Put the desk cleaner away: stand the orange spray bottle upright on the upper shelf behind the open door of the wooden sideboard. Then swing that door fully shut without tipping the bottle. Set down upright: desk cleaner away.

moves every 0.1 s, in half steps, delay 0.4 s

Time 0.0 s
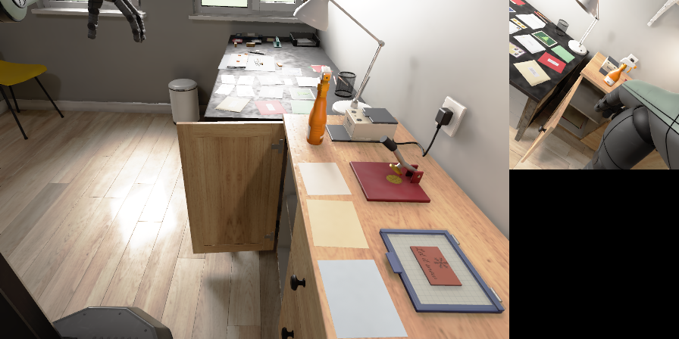C535 R404544482500600500600500500115t519487648i527625649m505626650r484626645e389511397

hold
R500504500
R500514500e500514500
R500526500e500528500
R501536499e500538500
R500546500e501542499
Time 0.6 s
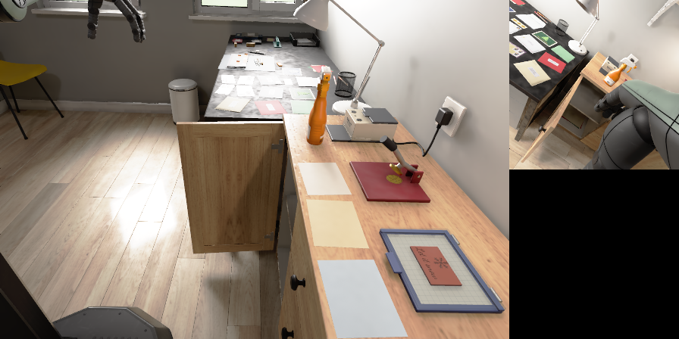C535 R404544482500600500600500500115t519487648i527625649m505626650r484626645e389511397

R500550500e500544497
R500546500e500542497
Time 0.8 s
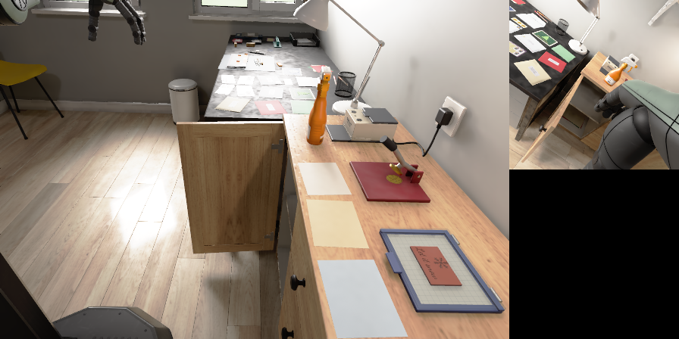C535 R404547482500600500600500500115t519487648i527625649m505626650r484626645e389514397

R500542500e501540499
R501538499e500540500
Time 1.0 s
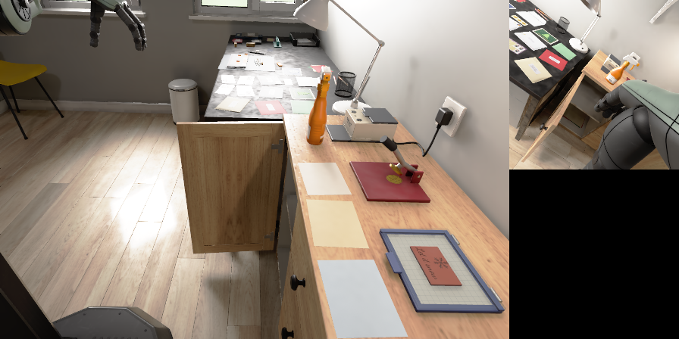C535 R404551482500600500600500500115t519487648i527625649m505626650r484626645e389516397

R501536499e500540500
R500538500e500540500
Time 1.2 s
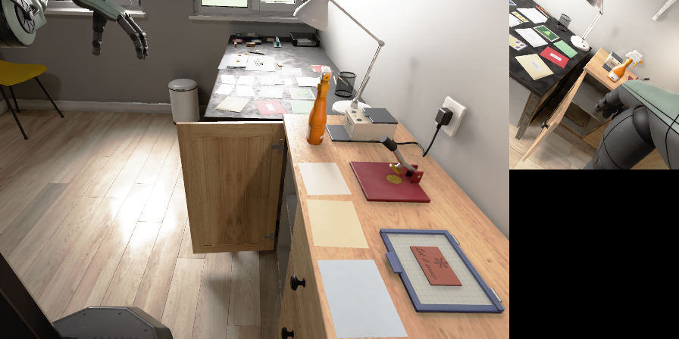C535 R404557482500600500600500500115t519487648i527625649m505626650r484626645e389523397

R499542499e500540500
R499540499e500540500
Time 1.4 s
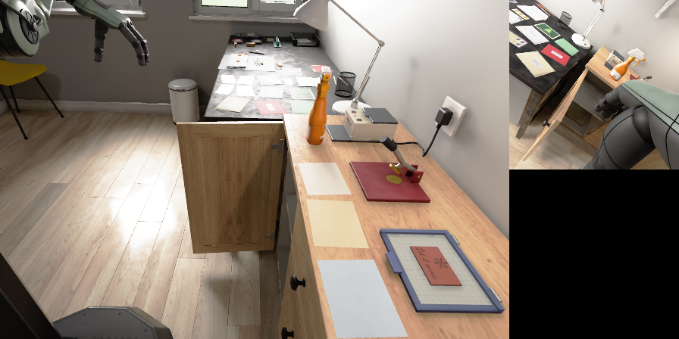C535 R404562482500600500600500500115t519487648i527625649m505626650r484626645e389528397

R500538500e500540500
R500536500e500540500
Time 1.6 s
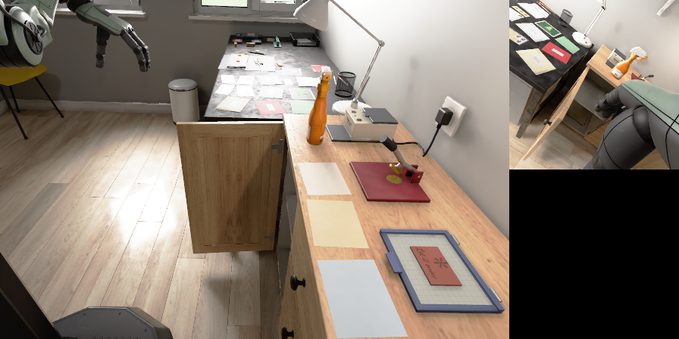C535 R404566482500600500600500500115t519487648i527625649m505626650r484626645e389532397

R500538500e500540500
R500536500e500540500
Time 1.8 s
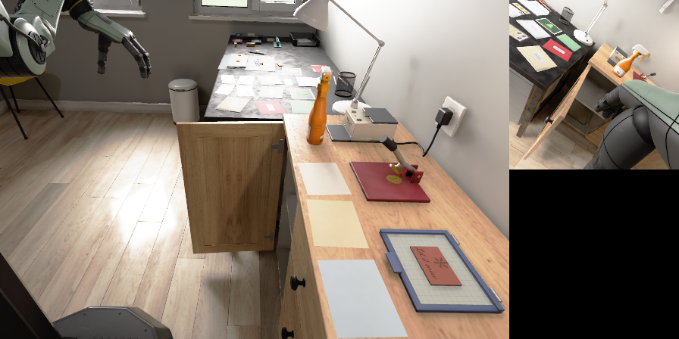C535 R404571482500600500600500500115t519487648i527625649m505626650r484626645e389537397

R500528500e500538503
R500514500e500522503
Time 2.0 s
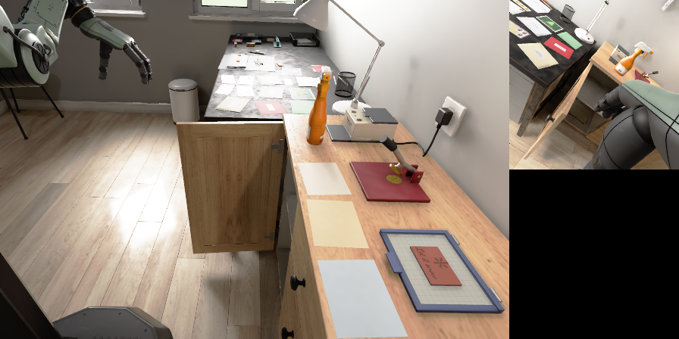C535 R404574482500600500600500500115t519487648i527625649m505626650r484626645e389539397

hold
hold
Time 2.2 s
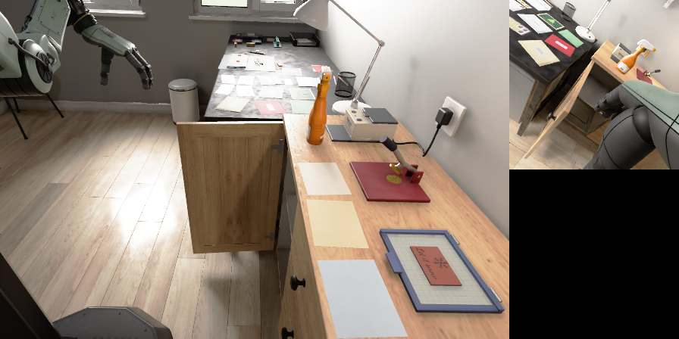C535 R404579482500600500600500500115t519487648i527625649m505626650r484626645e389546397

hold
hold
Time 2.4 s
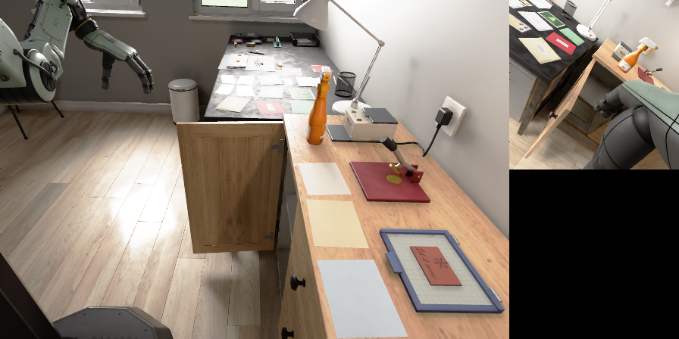C535 R404581482500600500600500500115t519487648i527625649m505626650r484626645e389549397

R511502497497496497500
R524504496494492494500
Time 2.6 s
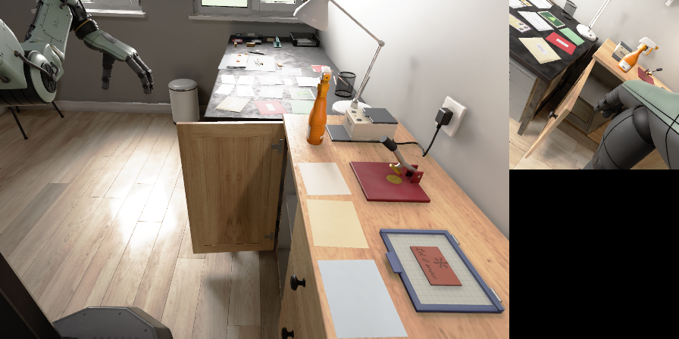C535 R404581482500600500600500500115t519487648i527625649m505626650r484626645e389548397

R541506494489486491500
R557506492485480487500
R567508491485478484500
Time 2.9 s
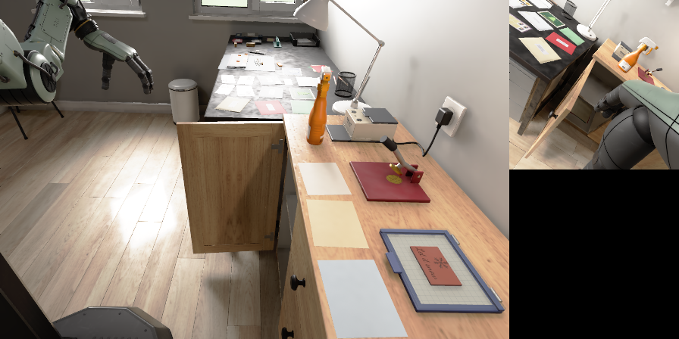C535 R404581482500600500600500500115t519487648i527625649m505626650r484626645e389548397

R571508490483476483500
R574508490480476483500
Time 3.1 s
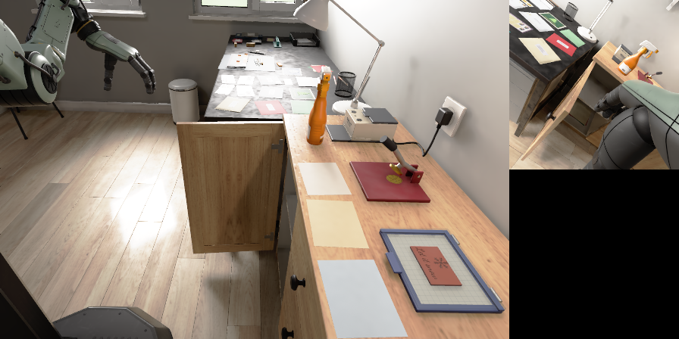C535 R406581482502600498600498503115t519487648i527625649m505626650r484626645e389549397

R574510490482476484500
R574510490483474483500
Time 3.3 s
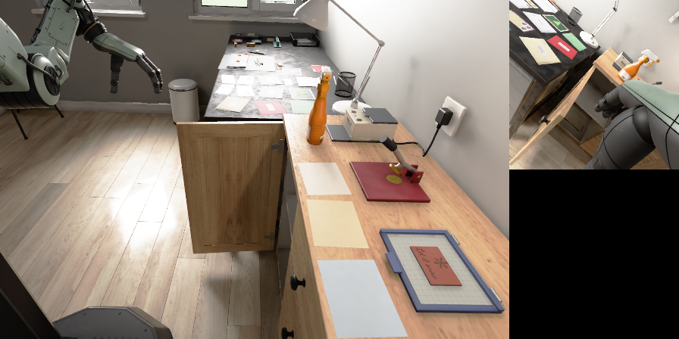C535 R413582481507599492599494510115t519487648i527625649m505626650r484626645e391550396

R574510487482474481500
R574510487482476481500
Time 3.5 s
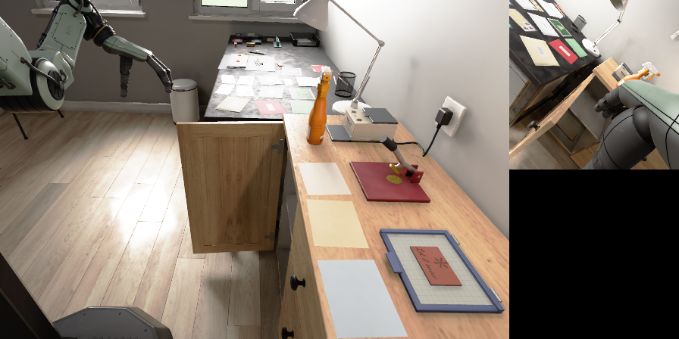C535 R421583480514598487597488520115t519487648i527625649m505626650r484626645e394551394

R575512488483476483500
R577512487483474483500
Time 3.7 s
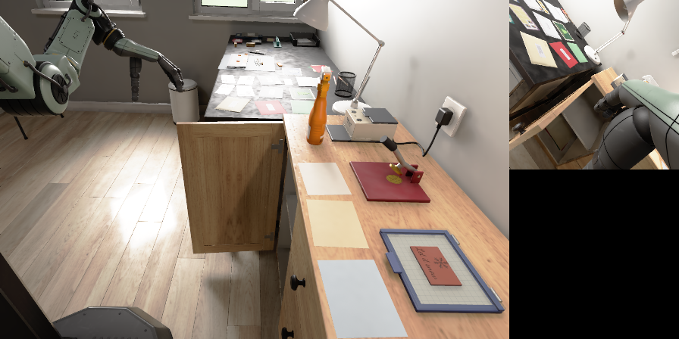C535 R430584478522596481594485530115t519487648i527625649m505626650r484626645e396553392

R577510487483474483500
R577510487483476483500
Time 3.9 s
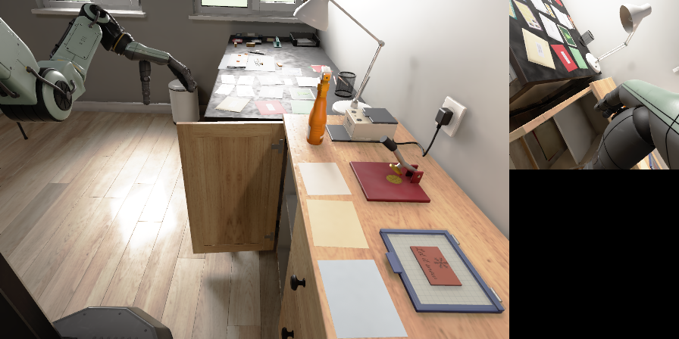C535 R438585477530592477589481541115t519487648i527625649m505626650r484626645e398555390

R577512487482476481500
R577512487482474481500
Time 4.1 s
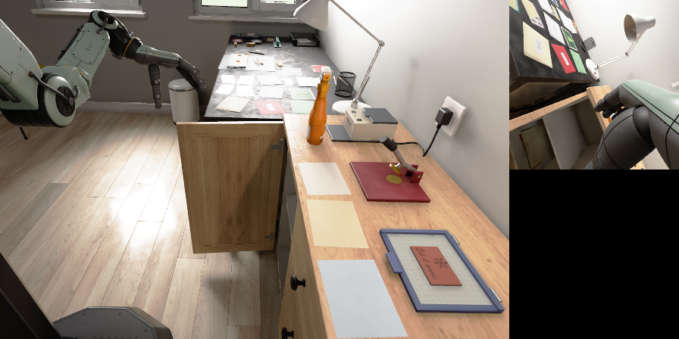C535 R447586475538589474584479550115t519487648i527625649m505626650r484626645e401556387

R578512486483474483500
R579512484483474483500
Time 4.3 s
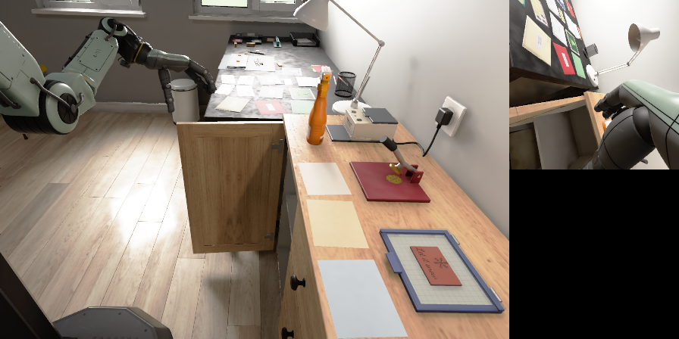C535 R456587474547584472577477560115t519487648i527625649m505626650r484626645e403558384

R579512484483474483500
R581512486483476483500
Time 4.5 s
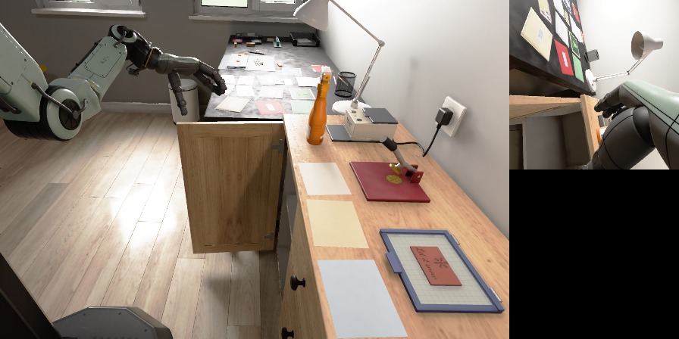C535 R467588472557577470567477570115t519487648i527625649m505626650r484626645e407560379

R581514486482476484500
R582514484482474484500
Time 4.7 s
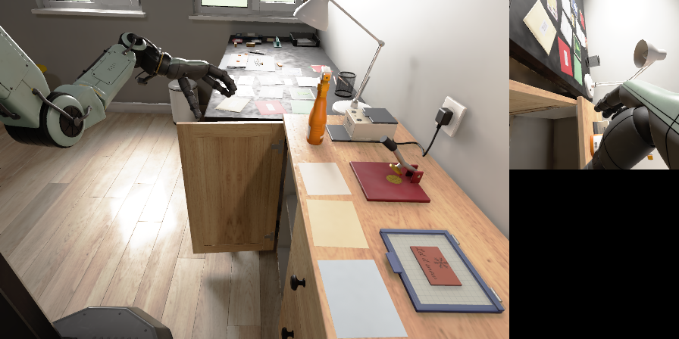C535 R476589471564571471559479578115t519487648i527625649m505626650r484626645e409562376

R582512484483474483500
R584512483483474483500
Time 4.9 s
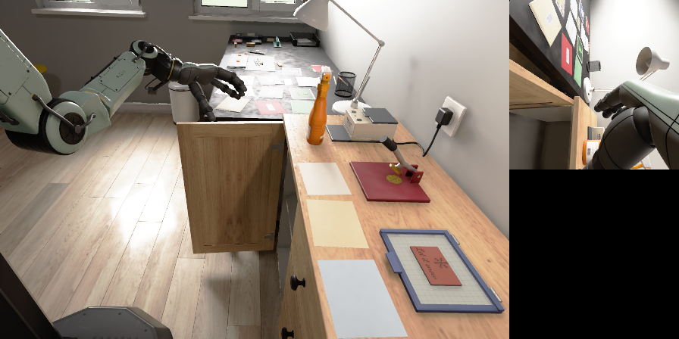C535 R486590469571565473549481585115t519487648i527625649m505626650r484626645e411562373

R582514481483474483500
R578512483485476484500
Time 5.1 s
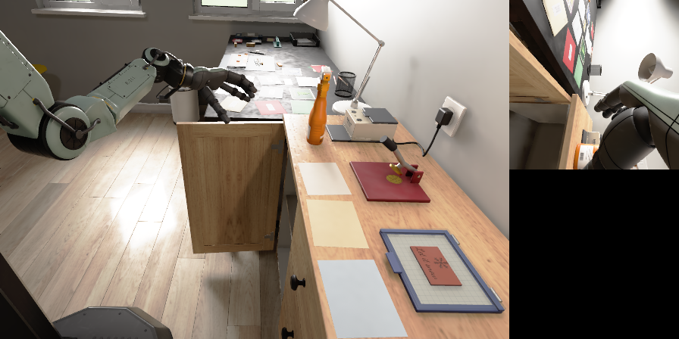C535 R495591468578558475540485590115t519487648i527625649m505626650r484626645e414563371

R570512485486480486500
R552506491490484490500
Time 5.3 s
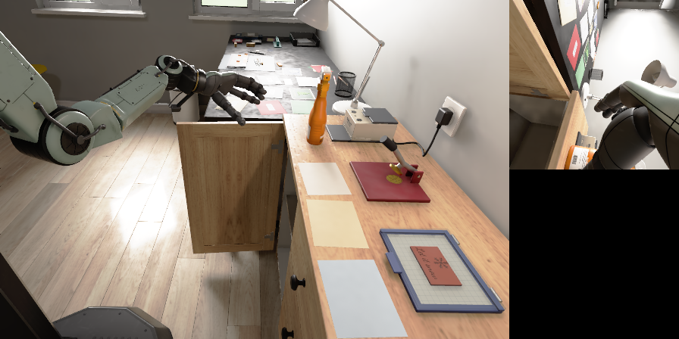C535 R502592467582553478533488594115t519487648i527625649m505626650r484626645e415563370

R533506493493490496500
R514502497497496497500
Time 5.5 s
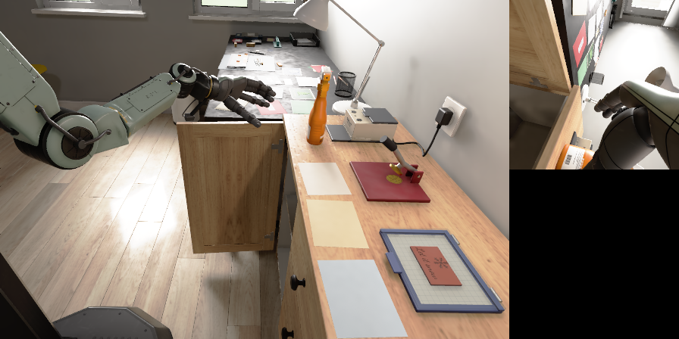C535 R514593464588544484520494598115t519487648i527625649m505626650r484626645e419564367

hold
R500500500
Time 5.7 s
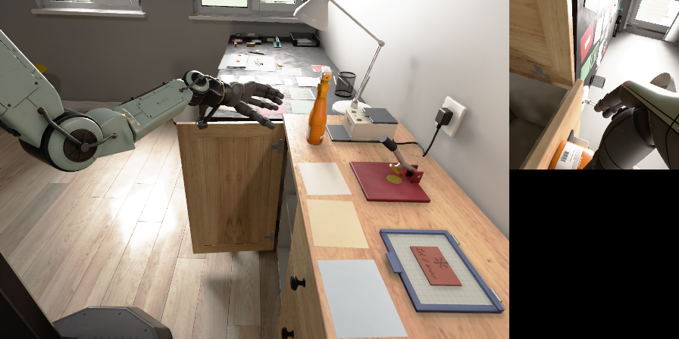C535 R521594463591539489513498599115t519487648i527625649m505626650r484626645e421563367

hold
R501500499
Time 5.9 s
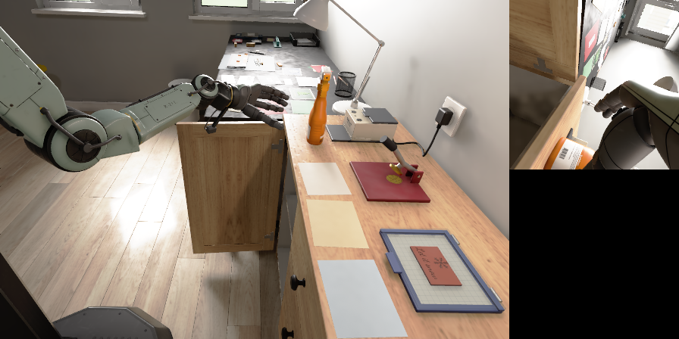C535 R524594463592537491510500599115t519487648i527625649m505626650r484626645e422563367

R513502496
R528506495
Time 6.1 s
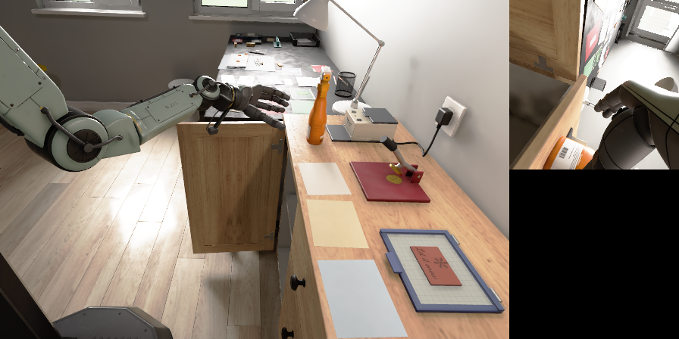C535 R524594463592537491510500600115t519487648i527625649m505626650r484626645e422563367

R547508494
R561512491t500502501i500498501m500498500r500498500
R564512488500500503500t500505501i500495501m500495500r500495500
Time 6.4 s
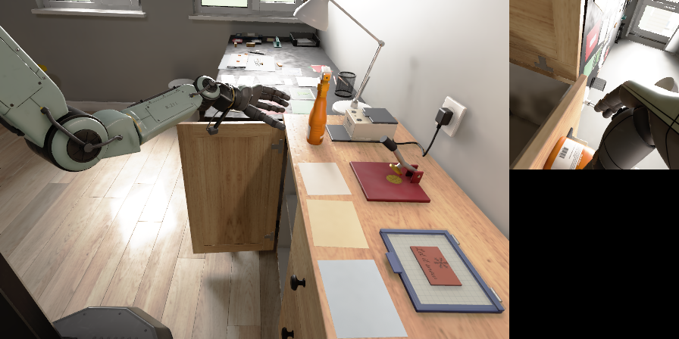C535 R524594463592537491510500599115t519487648i527625649m505626650r484626645e422563367

R561508491t500504501m500495500r500495500
R552506494t500505500i500495500m500495500r500495500
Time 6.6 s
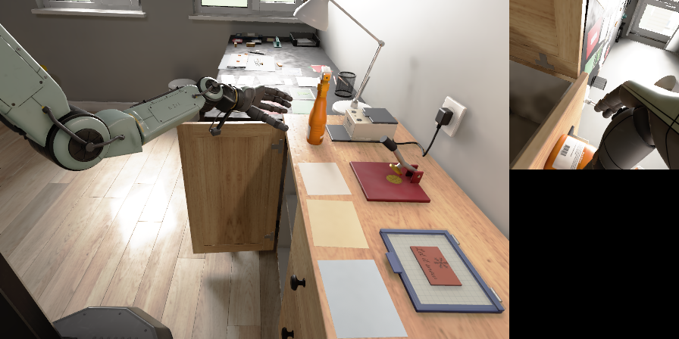C535 R528595462592537491510500599115t519487648i527625649m505626650r484626645e425562368

R544504494t500506500i500496500m500495500r500495500
R535502493i500496500m500495500r500495500
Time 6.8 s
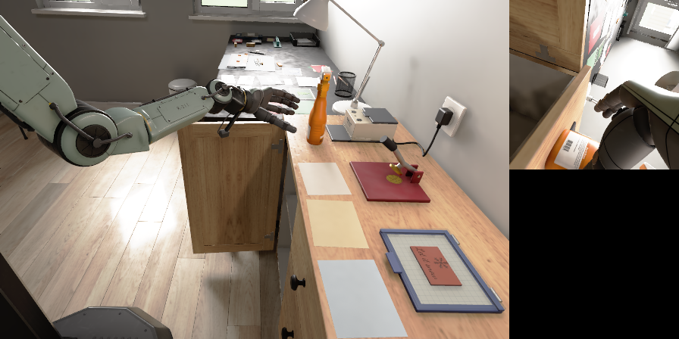C535 R536597461592537490510500599115t520489648i527624650m505625650r484625645e429560370

R527502496t500504500i500496500m500495500r500495500
R514500497500502500500t500506501m500498500
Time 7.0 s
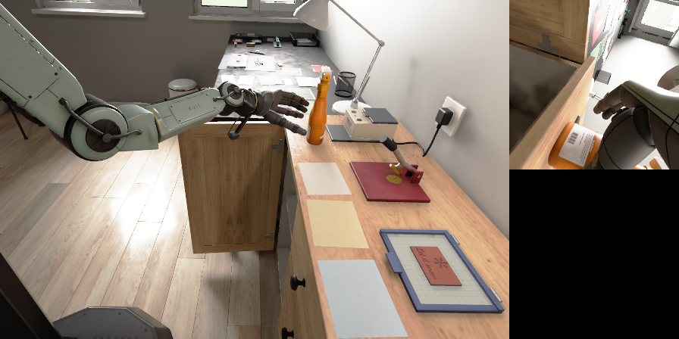C535 R542598460592538490510500599110t520492649i527620650m505621650r484621645e433558372

R503500500t500501500i500501500m500499500r500499500
Ri500500499m500499500
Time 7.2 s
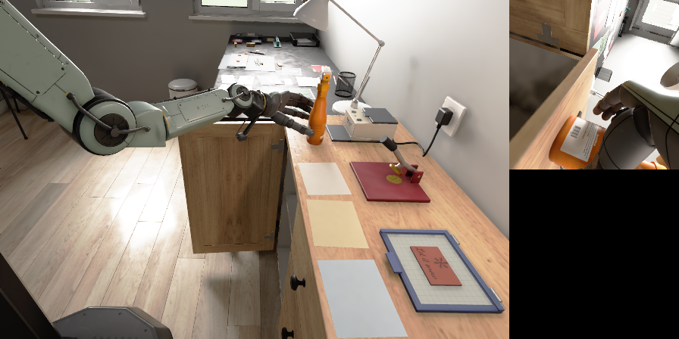C535 R546598460592538490510500599104t520495649i527617650m505619650r484619645e435557372

Rt500500499i500499500m500498500r500498500
Rt500504500i500495500m500495500r500495500
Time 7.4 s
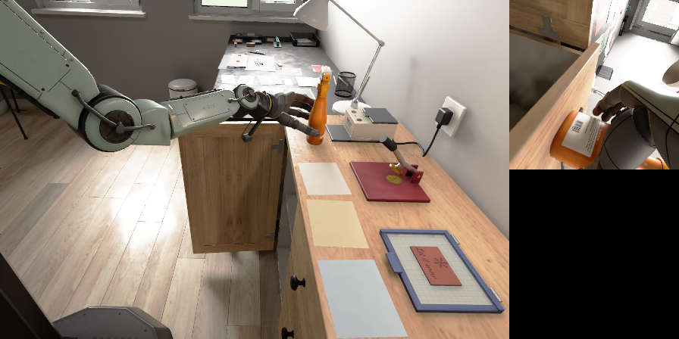C535 R549598459592538490510500599098t520498649i527615650m505615650r484615645e437556373

Rt500505500i500494500m500495500r500495500
Rt500506500m500495500r500495500
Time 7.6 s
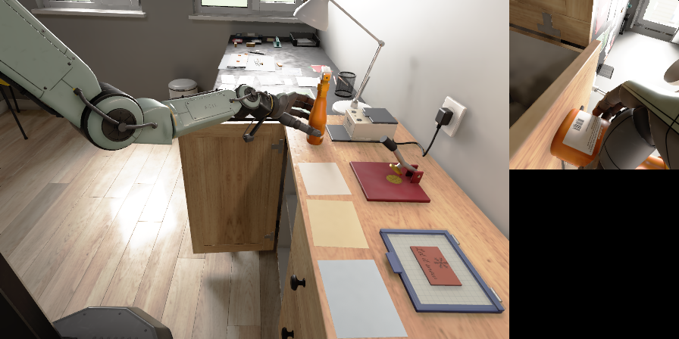C535 R550598459592538490511500599095t520500649i527614650m505614650r484614645e437556373

Rt500505500i500495500m500495500r500495500
Rt500505500i500494500m500495500r500495500
